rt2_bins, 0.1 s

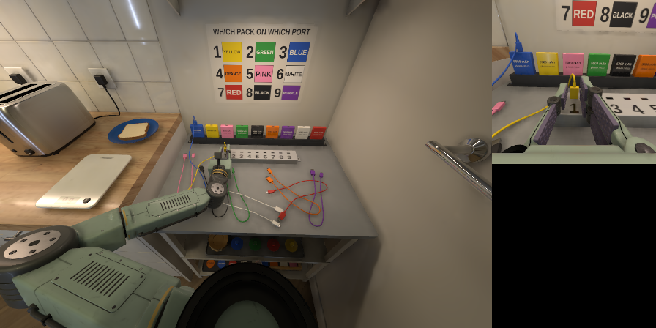R 794 100 60, 100 -2 -7, -2 -100 2, 21. Base. Head 1 45. Camera 238 1 526, 71 1 -70, 1 -100 0

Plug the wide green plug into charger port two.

0 123 128 138 113 135 129 204 128 128 128 128 128
